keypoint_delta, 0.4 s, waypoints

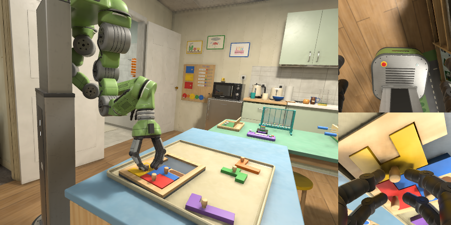R -48 278 571, 13 95 -28, 90 0 44, 24, tips 18 -19 147, 18 21 147, -18 18 146, -18 -18 146. L -183 283 1237, 0 100 0, 66 0 -76, 126, tips 18 74 147, 18 -74 147, -18 -74 147, -18 74 147. Base. Camera 331, 1 17 99, 100 -7 0

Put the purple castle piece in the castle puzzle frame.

R505475496500501503493502497t500500500i500499500m500501500r500499500 L500500500 B500500500
